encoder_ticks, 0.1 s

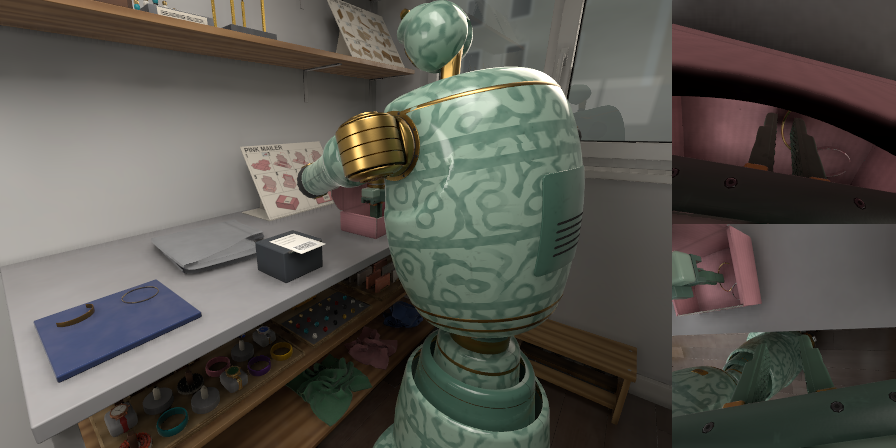R joints 128 101 -94 124 150 -109 49, 375 -382 188, 14 41 -90, 26 -89 -36, 30. L joints 85 -8 -81 79 109 -121 137, 454 -116 17, 0 0 -100, 20 -98 0, 15. Torso joints 201. Base. Camera -297 627 338, 76 -58 -30, -61 -79 -2
3509,3198,974,3460,3759,809,2600,30,3012,1953,1131,2949,3294,674,3611,15,201,0,0,2048

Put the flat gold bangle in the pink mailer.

3509,3198,974,3460,3759,809,2600,30,3066,1953,1137,2962,3361,652,3642,15,201,0,0,2048
